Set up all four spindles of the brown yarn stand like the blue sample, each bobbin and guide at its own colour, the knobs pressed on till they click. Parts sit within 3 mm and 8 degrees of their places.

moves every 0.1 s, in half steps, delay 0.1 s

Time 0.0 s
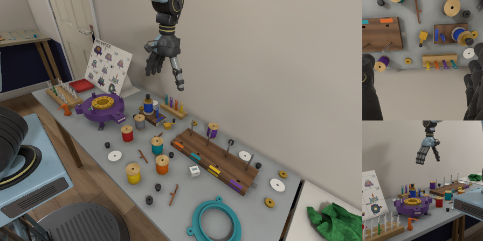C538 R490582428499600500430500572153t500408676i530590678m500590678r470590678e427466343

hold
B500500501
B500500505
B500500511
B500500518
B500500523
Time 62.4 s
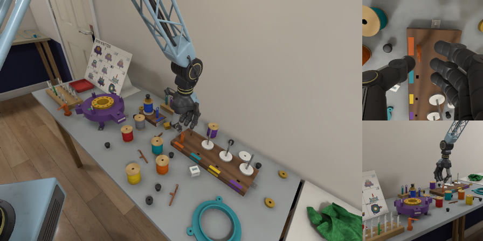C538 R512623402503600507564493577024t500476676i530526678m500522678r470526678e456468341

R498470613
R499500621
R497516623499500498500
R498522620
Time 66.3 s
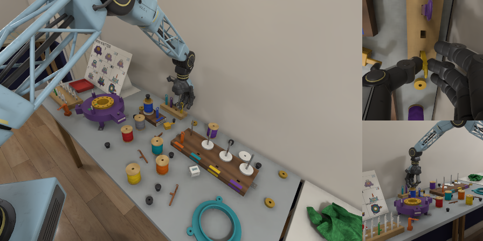C538 R510640459504600505564494577003t500490674i530526678m500516675r470526678e456504375

Rm500488495
hold
hold
R500488500
R500472500
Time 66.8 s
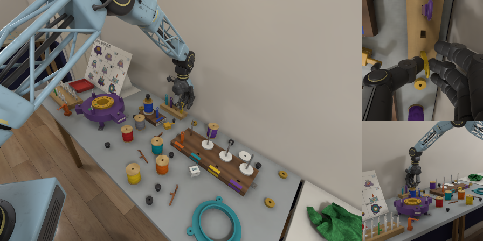C538 R510640459504600505564494577003t500491674i530526678m500517676r470526678e456504375

R501442497
R504420491
R513404468
R524404445
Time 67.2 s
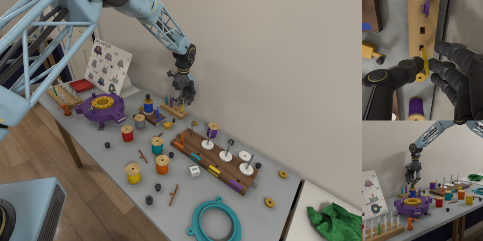C538 R510630458504600505564494577003t500491674i530526678m500517676r470526678e454498372

R536420418
R541442401
R545464391
R547472387500500500500
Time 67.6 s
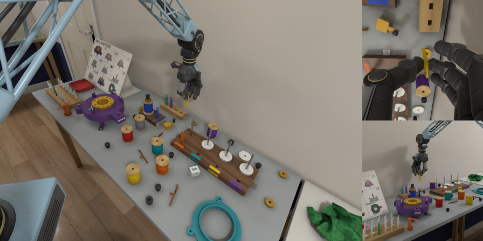C538 R517614443504600505564493577003t500491674i530526678m500517676r470526678e455483360

R549478386
R548478385
R548478385
R549478386
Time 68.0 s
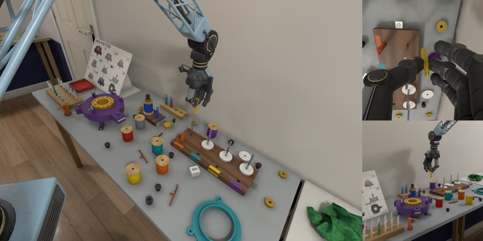C538 R528608418504600506563493577003t500491674i530526678m500517676r470526678e459470343

R549478386501500502500
R547480387
R548482385
R547488387
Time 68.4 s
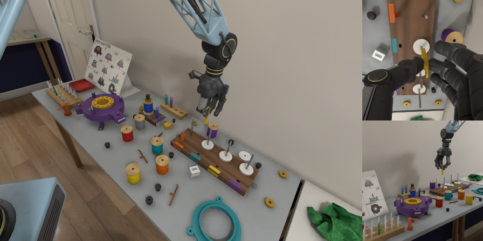C538 R536604397503600507563492577003t500491674i530526678m500517676r470526678e462465333

R547504387
R546526393
R537558413
R529586437
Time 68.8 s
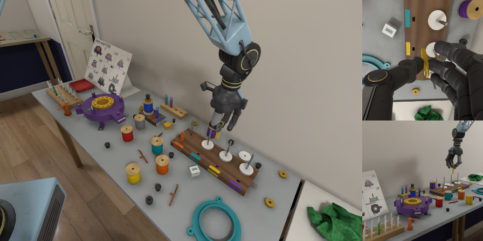C538 R547606372503600507564493577003t500491674i530526678m500517676r470526678e468463323

R515598467
R505592485
R500576496
R500558500
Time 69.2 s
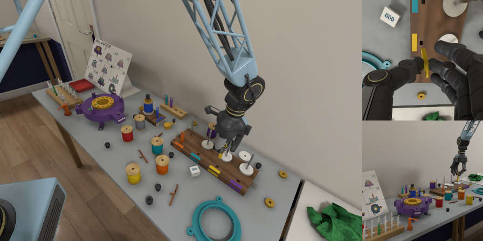C538 R550625366503600506564493577003t500491674i530526678m500517676r470526678e478470326

R501538502
R498524501
hold
hold
